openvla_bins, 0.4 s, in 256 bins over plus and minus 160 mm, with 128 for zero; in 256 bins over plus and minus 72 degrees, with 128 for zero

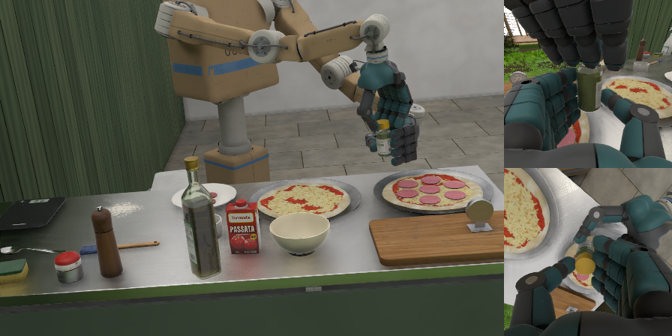R 380 -139 1836, 17 90 40, 82 -35 45, 28, tips 0 -35 179, 43 18 183, 14 18 183, -14 18 183, -43 18 183. L 398 -63 1873, -48 39 -79, -87 -6 50, 35, tips 0 34 180, 43 -27 183, 14 -27 183, -14 -27 183, -43 -27 183. Camera 741, -10 -94 -34

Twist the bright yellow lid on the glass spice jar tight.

129 130 125 142 205 162 21 128 128 128 128 128 128 128 128 128 128 128 128 128 128 128 128 128 128 128 128 128 34 128 128 128 128 128 128 128 128 128 128 128 128 128 128 128
